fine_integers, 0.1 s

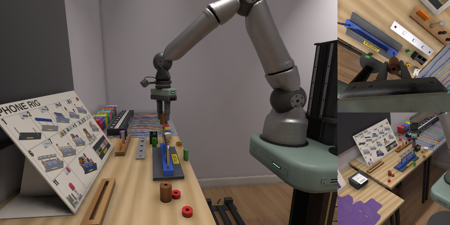R 501 -108 954, 0 0 -100, 62 -79 0, 31. Base. Camera 548 654 1129, -9 -98 -20, -100 9 -1
50053,-10829,95365,-29693,-10248,8,3101,0,0,0

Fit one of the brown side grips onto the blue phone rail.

50174,-10838,94396,-29687,-10256,11,10,0,10,0
